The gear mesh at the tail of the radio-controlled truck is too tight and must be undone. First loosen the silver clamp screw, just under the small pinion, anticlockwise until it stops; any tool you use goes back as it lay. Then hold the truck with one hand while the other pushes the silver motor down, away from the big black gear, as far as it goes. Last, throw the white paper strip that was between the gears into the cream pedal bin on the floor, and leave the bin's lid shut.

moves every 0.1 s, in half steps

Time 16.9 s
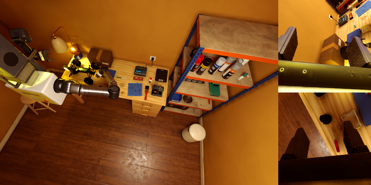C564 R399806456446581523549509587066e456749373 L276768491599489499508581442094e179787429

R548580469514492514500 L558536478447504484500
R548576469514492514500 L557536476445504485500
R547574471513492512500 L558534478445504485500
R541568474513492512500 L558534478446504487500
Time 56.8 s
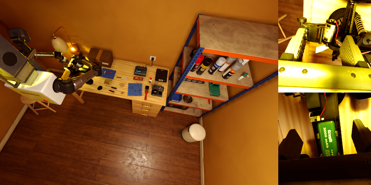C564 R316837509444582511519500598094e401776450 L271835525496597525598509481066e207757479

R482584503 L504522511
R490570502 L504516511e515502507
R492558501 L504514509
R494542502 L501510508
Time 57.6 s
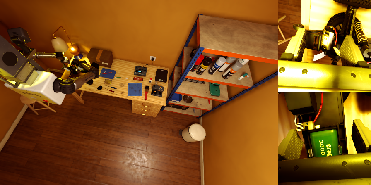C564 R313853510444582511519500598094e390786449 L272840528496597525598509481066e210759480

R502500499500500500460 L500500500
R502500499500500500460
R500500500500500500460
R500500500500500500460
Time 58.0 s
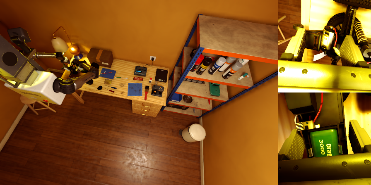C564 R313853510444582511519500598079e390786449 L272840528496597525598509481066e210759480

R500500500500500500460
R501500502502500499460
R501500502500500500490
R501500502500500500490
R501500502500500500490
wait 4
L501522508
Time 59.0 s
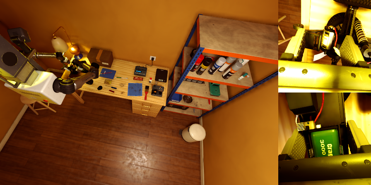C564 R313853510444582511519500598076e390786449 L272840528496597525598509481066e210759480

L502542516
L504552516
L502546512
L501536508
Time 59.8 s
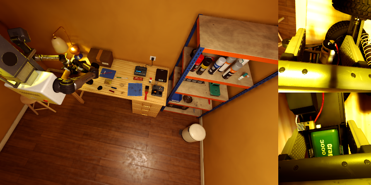C564 R313853510444582511519500598076e390786449 L272854531496597525598509481066e216767479

L493502503
L491504504
L491504504
L491504504
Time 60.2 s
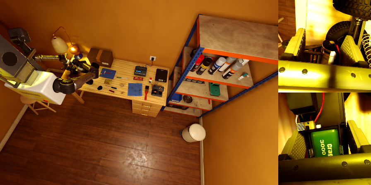C564 R313853510444582511519500598076e390786449 L272854531496597525598509481067e216768479

L491504504
hold
L493506503
hold
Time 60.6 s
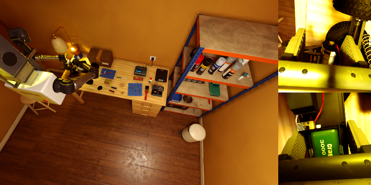C564 R313853510444582511519500598076e390786449 L272855531497597525598508481067e216768479

hold
hold
L496504501
L502502499
L504494499
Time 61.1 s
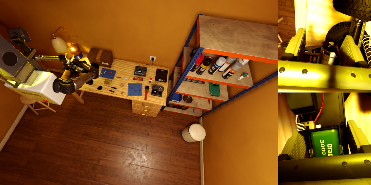C564 R313853510444582511519500598076e390786449 L272855531496597525598509481066e217768479

L506482498
L504470499e494478507
L501460497
L496444491
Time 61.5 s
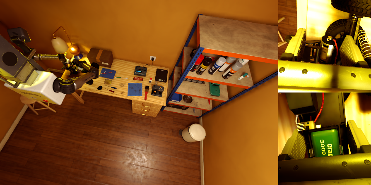C564 R313853509444582511519500598076e390785449 L272848530496597525598509481066e215765480

L494430479
L489418461
L481418445500502500528
L470436432498510501500e434458478
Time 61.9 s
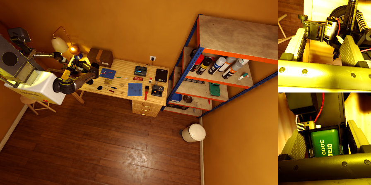C564 R313853509444582511519500598076e390785449 L270832521496597525598509480066e205757478

L461460427498522501500e431464471
L458490430497532499500
L457512437496536500500
L456522442496538500500
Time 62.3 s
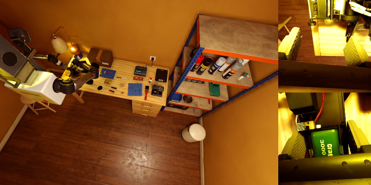C564 R313853509444582511519500598076e390786449 L261831507502597524591509459087e192752471

L456522442497540497500
L456522442497540497500
L457522444497538499500
L460520447496536500500
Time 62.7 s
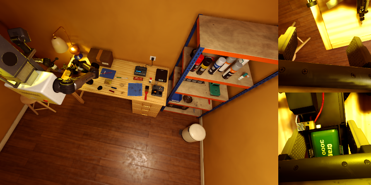C564 R313853509444582511519500598076e390786449 L252835495509597520576506435094e182751462

L461518448497536499500e466488466
L466516455497532499500
L471514462497526499500
L477512468497520499500
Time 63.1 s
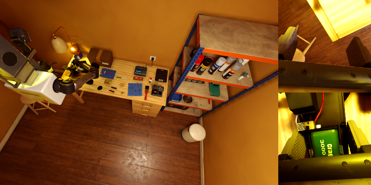C564 R313853509444582510519500598076e391786449 L246839486514598516560505420094e175749456

L482508475500516500500
L489504487500510500500
hold
L499500503
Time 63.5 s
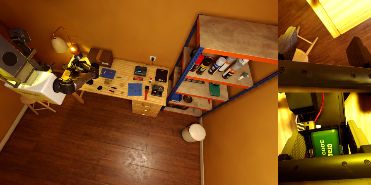C564 R313853509444582510519500598076e391786449 L244839484515598515555504417094e173749453

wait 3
L499498503
hold
hold
L499500503
hold
hold
R499500503500500500518 L503498503493486498467
L506498504484470498500
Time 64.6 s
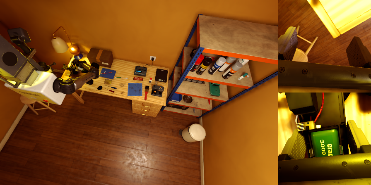C564 R313853509444582510519500598076e390786449 L244839484515598514558503419094e173749453

L508496505477456496500
L510496505473448495500
L513494506470440494500
R500498500 L515496505469438492500e512500515
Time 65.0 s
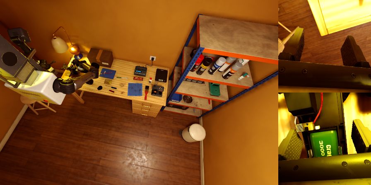C564 R313853510444582511519500598094e390786449 L246838485516599501583488445066e175750456

R502486499 L515494507467436493500
R504470500 L516494509467436493500
R511454500e531470508 L515500507470436490500
R514442497 L513506506473434487500
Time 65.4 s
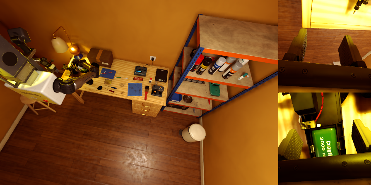C564 R314848510444582511519500598094e393782450 L249838486524596488596475492061e177751458

R515428494 L511510506475434486500
R512416493500502500460 L513512506477434485500
R509410490500506500460 L514514508477434485500e497510493
R502412482500512500460 L512514510477434485500
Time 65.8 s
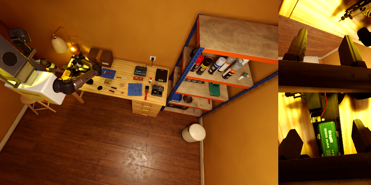C564 R317831508444582512521500598094e402774451 L252840488540591487585468541061e176754456

R491418471501520502500 L511518511478434483500
R479422461501526502460 L507524508480434480500
R469432452499534503460 L507528506481436477500
R458440447499540503460 L505530509480436476500
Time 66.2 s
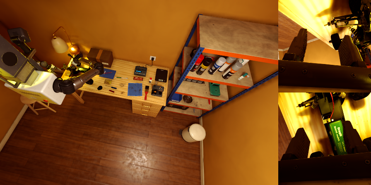C564 R313815501447582522538500593060e408767451 L254845490556583496552468579061e175758452

R454448442499544503460 L504532509481436473500
R454452441499544503460 L501536508481438473500
R457456444499546503460 L500540506480442471500
R460462445501546502467 L500544504480448469500
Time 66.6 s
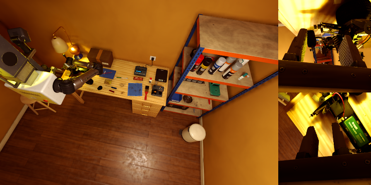C564 R304805489455581537564501577024e404771452 L254852492569571513507475597061e174766447

R465478443503546503500 L496548501481452467500
R473496442503548503500 L494548502482454464500
R482516443505552502500 L498550507483458466500
R489536442508556503500e442564482 L513554518485464472500
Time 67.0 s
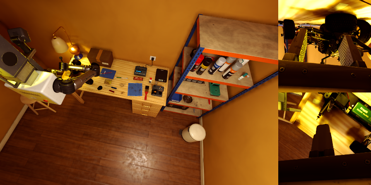C564 R299803478469579553586500550000e393780451 L253862492578556528471492595061e176783433

R496552444510556503500e447528501 L528552530490472478500e553582471
R502558450509550501500e451462540 L541544536e560570490
R508556460509544501500e448428560 L544536537e559556503
R510552470507538502500e445442547 L540528536e550540513
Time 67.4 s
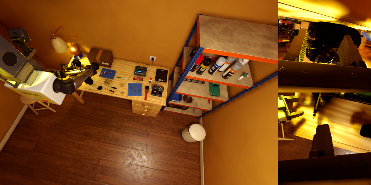C564 R298814467489574566599499517000e383777456 L260871499579550536459500591061e188797430

R508548471504532500500e448472526 L531524525e540528515
R505538474504526500500e457494510 L521516516
R506528481504520500500e469504503 L513510512
Re483504500
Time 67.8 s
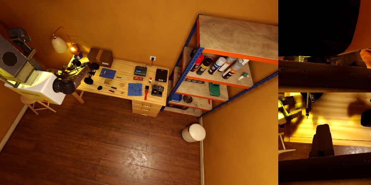C564 R300822462502571570600500498000e374774460 L265875503579550536459500591061e194801433

L503502501
R500500500
hold
hold
L502502499500500500497
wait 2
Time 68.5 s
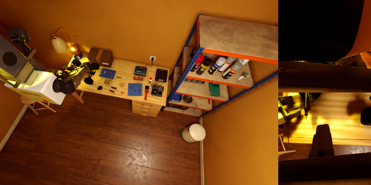C564 R300823462503571570600500496000e373775460 L265875503579550535459500591061e194801433

hold
L502500499500498500497
hold
L502500499500500500497
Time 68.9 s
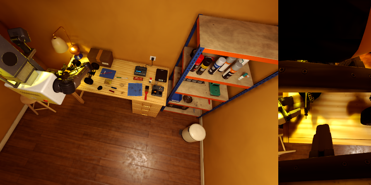C564 R300823462503571570600500496000e373775460 L266875503579550536459500591056e194801433

hold
L500500500500500500497
hold
L500500500500500500497
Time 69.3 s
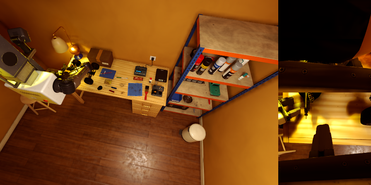C564 R300823462503571570600500496000e373775460 L266875503579550536459500591050e194801433

hold
L500500500500500500497
hold
L500500500500500500497
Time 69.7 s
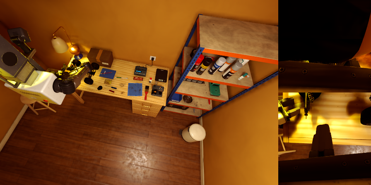C564 R300823462503571570600500496000e373775460 L266875503579550536459500591044e194801433

hold
L500500500500500500497
hold
L500500500500500500497
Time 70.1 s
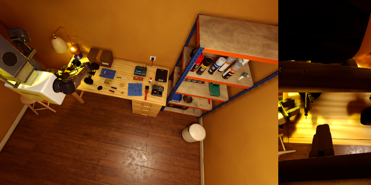C564 R300823462503571570600500496000e373775460 L266875503579550536459500591038e194801433

hold
L500500500500500500497
hold
L500500500500500500497
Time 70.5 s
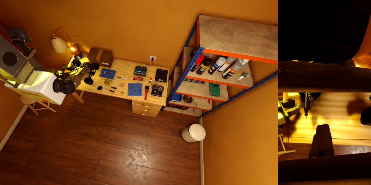C564 R300823462503571570600500496000e373775460 L266875503579550536459500591032e194801433

hold
L500500500500500500497
hold
L500500500500500500497
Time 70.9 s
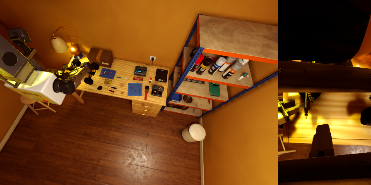C564 R300823462503571570600500496000e373775460 L266875503579550536459500591026e194801433

hold
L500500500500500500497
hold
L500500500500500500497
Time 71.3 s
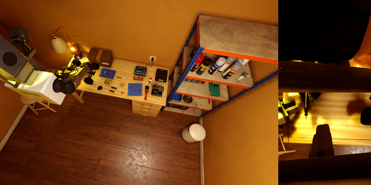C564 R300823462503571570600500496000e373775460 L266875503579550536459500591020e194801433

hold
L500500500500500500497
hold
L500500500500500500497
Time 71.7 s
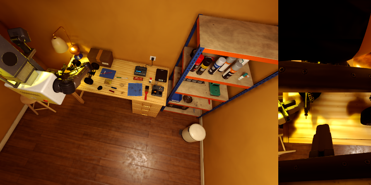C564 R300823462503571570600500496000e373775460 L266875503579550536459500591014e194801433

hold
L500500500500500500497
hold
L500500500500500500497
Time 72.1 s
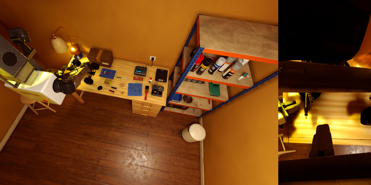C564 R300823462503571570600500496000e373775460 L266875503579550536459500591007e194801433

hold
hold
L492496495
L481490488
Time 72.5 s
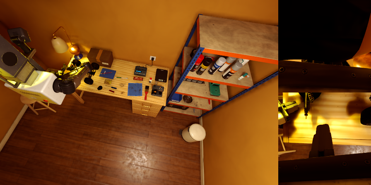C564 R300823462503571570600500496000e373775460 L265875503579550536459500591002e194801433

L468482478
L461474470
L459470464
L459468464
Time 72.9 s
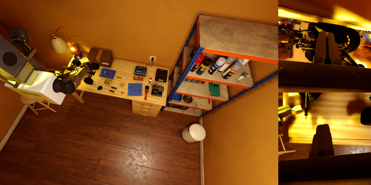C564 R300823462503572570600500497000e373775460 L258870497579550536459500591002e186796428

L464470469e461476466
L470474473e468480467
L482484481
hold
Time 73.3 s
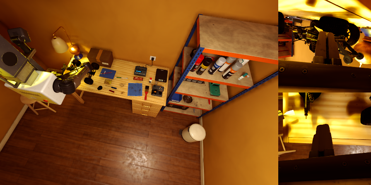C564 R300823462503572570600500497000e373775460 L252865492579550536459500591002e179792422

L500498500
hold
hold
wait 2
L499502498
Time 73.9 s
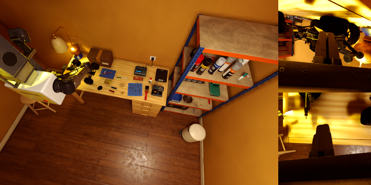C564 R300823462503571570600500496000e373775460 L252865492579550536459500591002e179792422

hold
hold
hold
L506476500514518508500
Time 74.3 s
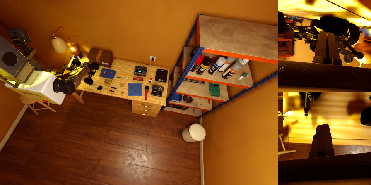C564 R300823462503571570600500497000e373775460 L252865491579550535460500591002e179792421

L512454498526538518500
L515436499536552522500
L516430498539556524500
L519428495542560525500
